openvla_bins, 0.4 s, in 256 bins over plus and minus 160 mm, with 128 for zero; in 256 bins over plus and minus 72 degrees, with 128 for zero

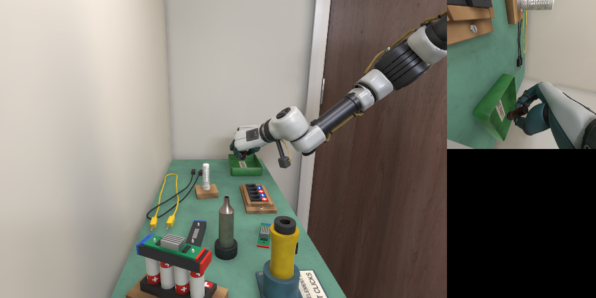R 68 12 879, -3 34 94, -100 1 -3, 10, tips 15 33 124, 24 58 125, 6 59 126, -10 43 56, -22 42 51. Base. Camera 1103, 1 -96 -27

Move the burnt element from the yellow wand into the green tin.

128 134 130 128 128 128 40 127 112 133 129 138 131 128 138 131 128 128 128 128 128 128 128 128 128
